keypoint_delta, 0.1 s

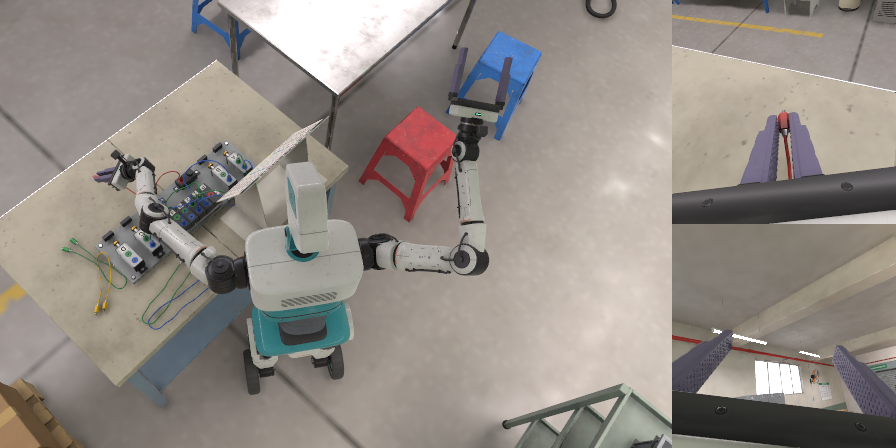R 524 1133 1066, 11 -63 77, 97 23 6, 128. L -698 1938 1089, -77 61 17, 22 0 98, 14. Base. Camera 1995, 9 90 43, 99 -10 0

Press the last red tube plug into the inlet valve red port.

R500500500 L517440507516528467524527494 B500500500
